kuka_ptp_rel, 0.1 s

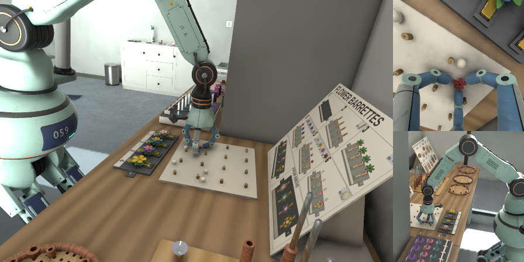R joints -10 43 98 -3 30 -80, 488 96 7, 1 0 -100, -6 100 0, 30, tips 0 -23 132, 20 11 132, -20 11 132. Torso joints 250. Base. Camera 626 -591 383, -19 89 -41, 97 25 8

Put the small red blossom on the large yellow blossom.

GRIP(21.0)
